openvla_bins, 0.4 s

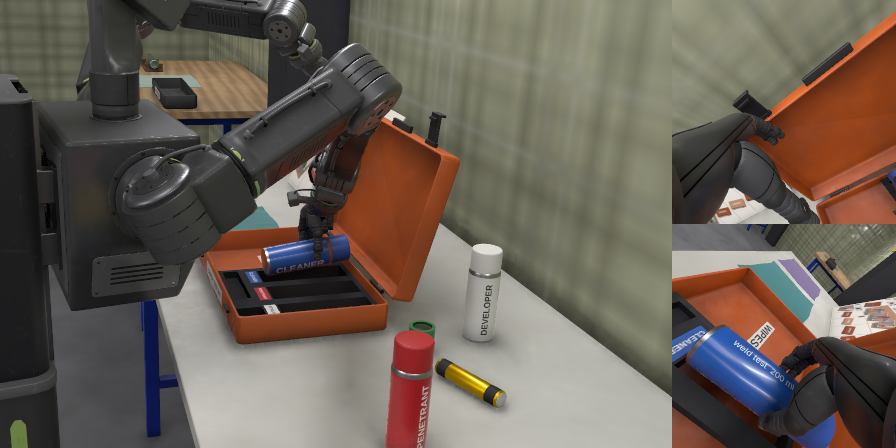R -44 46 1500, -2 94 33, -33 -32 89, 45, tips 13 9 105, 20 67 105, 5 67 105, -9 36 47, -18 35 43. L -9 -206 1542, -5 95 32, -89 10 -44, 81, tips 13 11 103, 20 -89 104, 5 -90 105, -8 -33 56, -18 -32 50. Base. Camera 607, 5 -95 -32

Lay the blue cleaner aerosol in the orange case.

122 136 129 128 128 128 97 128 128 128 128 128 128 128 128 128 128 128 128 128 128 128 128 128 128 128 128 128 255 128 128 128 128 128 128 128 128 128 128 128 128 128 128 128 128 128 128
